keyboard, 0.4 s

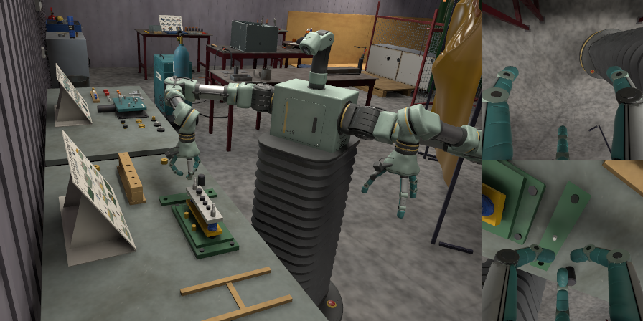R -164 667 1301, 1 100 0, -38 0 92, 27, tips 0 -21 132, 19 11 133, -18 11 132. L 477 525 961, 0 100 0, -82 0 58, 142, tips 0 82 147, 71 -41 147, -71 -41 147. Base. Camera 753, 3 41 91, 100 -7 0

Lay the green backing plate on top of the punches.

R> a1 f19 w4 q1 x1
